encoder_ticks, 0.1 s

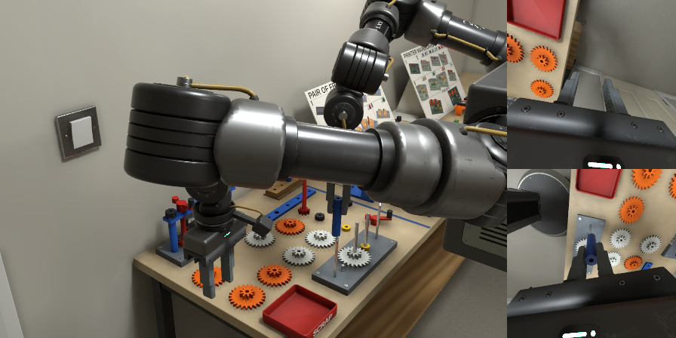R joints 112 -14 -102 104 -67 17 -86, 370 87 988, 0 0 -100, 91 42 0, 17. L joints 115 54 -125 122 -70 5 -20, 434 372 942, 0 0 -100, -10 99 0, 41. Torso joints 731. Base. Camera -69 867 1487, 58 -69 -42, -77 -64 -2
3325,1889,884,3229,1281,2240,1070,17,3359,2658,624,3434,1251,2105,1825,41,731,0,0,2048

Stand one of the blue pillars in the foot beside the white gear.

3320,1888,881,3234,1283,2232,1075,0,3359,2658,624,3433,1251,2105,1824,41,731,0,0,2048
